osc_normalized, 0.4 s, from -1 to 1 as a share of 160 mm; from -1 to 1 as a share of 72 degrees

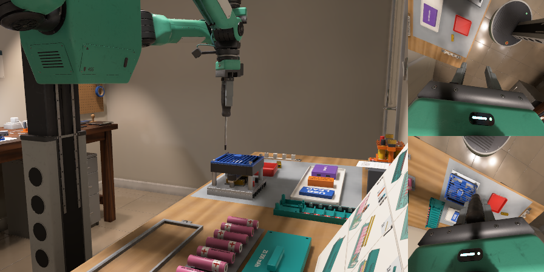R 480 120 251, -1 0 -100, -61 79 1, 29. L 404 337 441, 0 -1 -100, -96 -27 0, 45. Base. Camera 877 -852 309, -43 89 -15, 90 44 -1

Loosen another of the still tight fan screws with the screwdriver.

[0.002, 0.007, -0.003, -0.009, 0.001, -0.702, 1.00, 0.000, 0.000, 0.000, 0.000, 0.000, 0.000, 0.18, 0.000, 0.000, 0.000]
